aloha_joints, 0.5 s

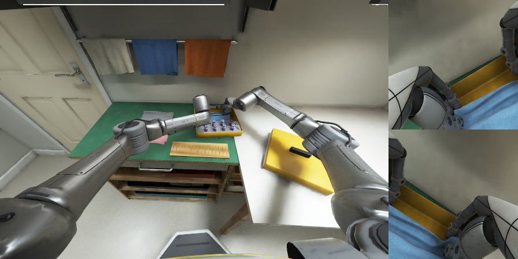R joints 52 48 -43 71 -134 47 -144, 809 -257 30, 21 10 -97, 98 -2 21, 9, tips 16 38 135, 25 63 136, 7 63 135, -11 62 131. L joints 69 9 -73 61 21 -60 83, 809 -110 30, 21 -10 -97, -98 -1 -21, 9, tips 16 -37 134, 24 -62 135, 6 -63 135, -11 -63 132. Torso joints 665. Base. Head -4 45. Camera 138 -7 565, 70 -4 -72, -6 -100 0
[1.207, 0.162, -1.267, 1.064, 0.369, -1.052, 1.453, 0.09, 0.016, -0.037, 0.134, 0.024, -0.062, 0.135, 0.006, -0.063, 0.135, -0.011, -0.063, 0.132, 0.905, 0.833, -0.753, 1.245, -2.340, 0.814, -2.520, 0.09, 0.016, 0.038, 0.135, 0.025, 0.063, 0.136, 0.007, 0.063, 0.135, -0.011, 0.062, 0.131, 0.665, 0.000, 0.000, 0.000, -0.064, 0.792]

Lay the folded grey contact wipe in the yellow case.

[1.205, 0.165, -1.265, 1.075, 0.368, -1.060, 1.453, 0.23, 0.015, -0.030, 0.135, 0.025, -0.071, 0.135, 0.006, -0.071, 0.135, -0.011, -0.072, 0.132, 0.904, 0.836, -0.753, 1.253, -2.342, 0.818, -2.514, 0.23, 0.015, 0.030, 0.135, 0.025, 0.071, 0.135, 0.007, 0.070, 0.135, -0.011, 0.072, 0.131, 0.665, 0.000, 0.000, 0.000, -0.064, 0.792]
